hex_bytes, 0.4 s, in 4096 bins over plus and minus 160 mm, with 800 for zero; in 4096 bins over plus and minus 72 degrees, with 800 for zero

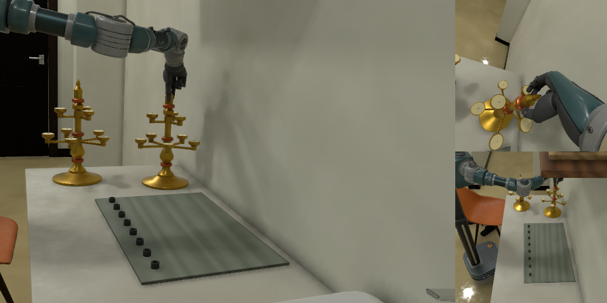R -193 177 1717, -1 100 1, -2 -1 100, 36, tips 14 21 125, 24 72 125, 6 72 125, -10 41 66, -21 39 60. Base. Camera 495, 1 20 98, 100 -7 0

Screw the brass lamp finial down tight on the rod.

7FD7FB80880880183DC0880385B8008007B28018007B8800800800800800800800800800800
